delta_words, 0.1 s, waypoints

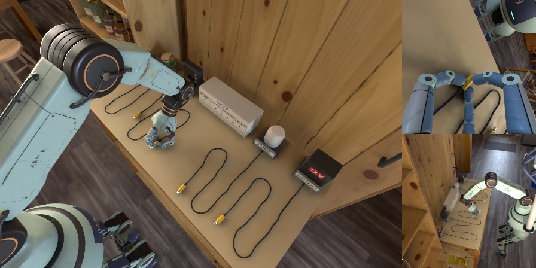R -171 704 389, -42 80 -43, -90 -30 32, 16, tips 0 -16 133, 14 8 133, -14 8 133. Base. Camera 1553, 1 85 53, 100 -1 0

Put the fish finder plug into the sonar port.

R down 6 tipaway 0 close 16t500502500i495498500m502498500 B500500500
